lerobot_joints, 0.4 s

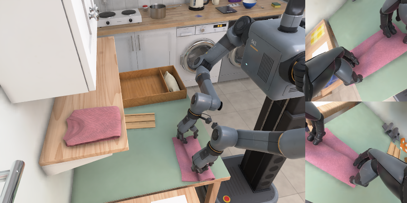R joints 34 24 -70 109 20 -89 81, 422 49 864, -30 3 -95, 95 1 -30, 35, tips 17 21 124, 26 72 125, 6 72 125, -13 41 66. L joints 72 79 -120 131 27 -45 99, 406 214 864, -31 -3 -95, -95 -1 31, 34, tips 17 -21 123, 26 -70 125, 6 -72 125, -13 -40 67. Torso joints 738. Base. Camera 686 715 1699, -10 -76 -64, -98 17 -5
{"right_j1.pos": 33.7, "right_j2.pos": 24.2, "right_j3.pos": -69.9, "right_j4.pos": 108.6, "right_j5.pos": 20.2, "right_j6.pos": -88.8, "right_j7.pos": 81.0, "right_grip.pos": 36, "right_thumb_x.pos": 17.1, "right_thumb_y.pos": 21.2, "right_thumb_z.pos": 123.7, "right_index_x.pos": 25.8, "right_index_y.pos": 72.2, "right_index_z.pos": 124.9, "right_middle_x.pos": 5.6, "right_middle_y.pos": 72.3, "right_middle_z.pos": 124.6, "right_ring_x.pos": -13.1, "right_ring_y.pos": 40.5, "right_ring_z.pos": 66.4, "left_j1.pos": 72.2, "left_j2.pos": 79.2, "left_j3.pos": -119.9, "left_j4.pos": 130.6, "left_j5.pos": 27.3, "left_j6.pos": -44.6, "left_j7.pos": 98.6, "left_grip.pos": 35, "left_thumb_x.pos": 17.0, "left_thumb_y.pos": -20.9, "left_thumb_z.pos": 123.5, "left_index_x.pos": 25.7, "left_index_y.pos": -70.4, "left_index_z.pos": 124.6, "left_middle_x.pos": 5.6, "left_middle_y.pos": -72.1, "left_middle_z.pos": 124.6, "left_ring_x.pos": -13.1, "left_ring_y.pos": -40.3, "left_ring_z.pos": 66.5, "t1.pos": 737.7, "forward.pos": 0.0, "left.pos": 0.0, "turn_left.pos": 0.0}

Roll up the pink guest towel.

{"right_j1.pos": 35.6, "right_j2.pos": 24.1, "right_j3.pos": -70.4, "right_j4.pos": 108.2, "right_j5.pos": 19.5, "right_j6.pos": -89.8, "right_j7.pos": 82.4, "right_grip.pos": 30, "right_thumb_x.pos": 17.1, "right_thumb_y.pos": 23.9, "right_thumb_z.pos": 123.7, "right_index_x.pos": 25.8, "right_index_y.pos": 68.5, "right_index_z.pos": 124.9, "right_middle_x.pos": 5.6, "right_middle_y.pos": 69.4, "right_middle_z.pos": 124.6, "right_ring_x.pos": -13.2, "right_ring_y.pos": 40.5, "right_ring_z.pos": 66.5, "left_j1.pos": 72.7, "left_j2.pos": 79.4, "left_j3.pos": -119.0, "left_j4.pos": 130.6, "left_j5.pos": 25.7, "left_j6.pos": -45.5, "left_j7.pos": 98.6, "left_grip.pos": 26, "left_thumb_x.pos": 17.0, "left_thumb_y.pos": -25.9, "left_thumb_z.pos": 123.5, "left_index_x.pos": 25.6, "left_index_y.pos": -67.9, "left_index_z.pos": 124.3, "left_middle_x.pos": 5.6, "left_middle_y.pos": -67.8, "left_middle_z.pos": 124.6, "left_ring_x.pos": -13.1, "left_ring_y.pos": -40.3, "left_ring_z.pos": 67.5, "t1.pos": 736.4, "forward.pos": 0.0, "left.pos": 0.0, "turn_left.pos": 0.0}
